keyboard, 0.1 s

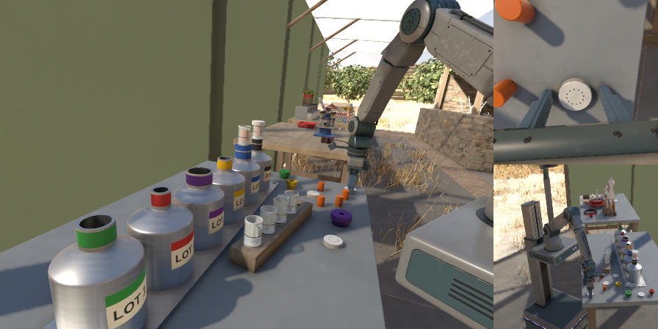R 402 323 910, 0 100 1, 35 -1 94, 63. Base. Camera 338, 2 27 96, 100 -6 0

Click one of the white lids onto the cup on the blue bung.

> x33
